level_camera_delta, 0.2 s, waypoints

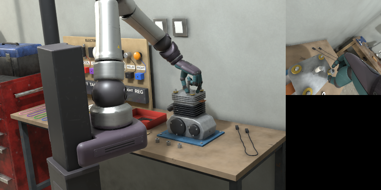R 173 433 1619, -1 100 0, 97 1 -23, 15, tips 15 25 124, 15 68 126, 6 42 72, -10 41 65, -22 40 58. Base. Camera 1451, -2 26 97, 100 7 0

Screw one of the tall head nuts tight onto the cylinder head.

R499500500501440500500t500499500i500500500m500501502r500500502l501500501 B500500500
